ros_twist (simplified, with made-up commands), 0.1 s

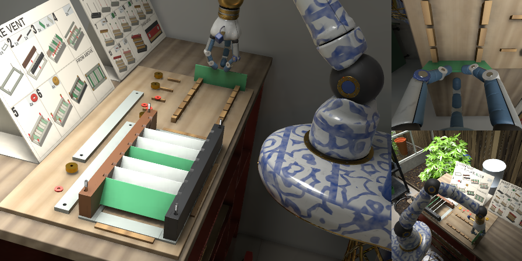R 419 -333 83, 0 0 -100, 86 -50 0, 22, tips 0 -19 147, 17 9 146, -16 10 147. Camera 147 1092 707, 19 -84 -51, -96 -28 9

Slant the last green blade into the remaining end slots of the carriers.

twist: {linear: {x: 0.002, y: 0.010, z: -0.040}, angular: {x: 0.00, y: 0.00, z: 0.00}}
gripper: {position: 0.022}
thumb: {thumb_x: 0.000, thumb_y: 0.000, thumb_z: 0.000}
index: {index_x: 0.000, index_y: 0.000, index_z: 0.000}
middle: {middle_x: 0.000, middle_y: 0.000, middle_z: 0.000}
